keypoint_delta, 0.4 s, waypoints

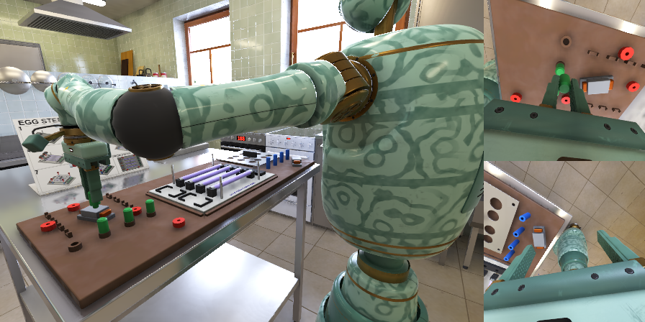R 339 111 1114, 0 100 0, 99 0 14, 110. L -334 201 493, -1 100 1, -80 -1 60, 19. Base. Camera 323, -1 26 97, 100 3 0

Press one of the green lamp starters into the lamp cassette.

R500500500500500500500500500 L579476643517500490486499513 B500500500
